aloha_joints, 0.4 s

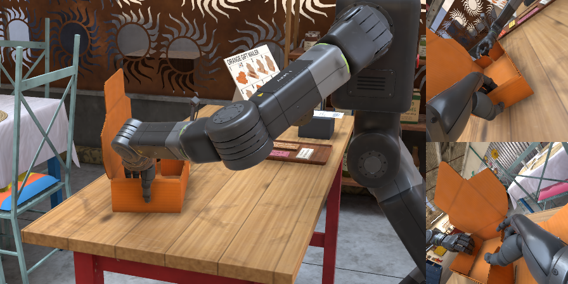R joints 34 9 -18 44 109 -61 -18, 546 -25 78, -25 96 -12, 97 26 1, 40, tips 19 10 125, 16 86 127, 7 44 66, -10 42 59, -21 41 54. L joints 48 50 -64 82 105 -48 -61, 480 203 44, 6 -14 -99, -32 94 -15, 18, tips 16 -32 123, 21 -65 124, 4 -66 124, -13 -66 121, -28 -68 109. Torso joints 357. Base. Camera -70 1402 574, 29 -91 -29, -95 -31 0
[0.834, 0.865, -1.124, 1.436, 1.826, -0.841, -1.070, 0.19, 0.016, -0.032, 0.123, 0.021, -0.065, 0.124, 0.004, -0.066, 0.124, -0.013, -0.066, 0.121, -0.028, -0.068, 0.109, 0.592, 0.150, -0.309, 0.775, 1.910, -1.069, -0.316, 0.41, 0.019, 0.010, 0.125, 0.016, 0.086, 0.127, 0.007, 0.044, 0.066, -0.010, 0.042, 0.059, -0.021, 0.041, 0.054, 0.357, 0.000, 0.000, 0.000]

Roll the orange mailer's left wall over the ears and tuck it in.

[0.923, 0.786, -1.201, 1.341, 1.710, -0.954, -1.029, 0.25, 0.015, -0.028, 0.124, 0.021, -0.069, 0.125, 0.004, -0.067, 0.125, -0.012, -0.068, 0.121, -0.028, -0.066, 0.109, 0.591, 0.149, -0.310, 0.769, 1.908, -1.069, -0.319, 0.42, 0.015, 0.009, 0.125, 0.015, 0.086, 0.126, 0.007, 0.044, 0.067, -0.010, 0.042, 0.059, -0.021, 0.040, 0.054, 0.356, 0.000, 0.000, 0.000]
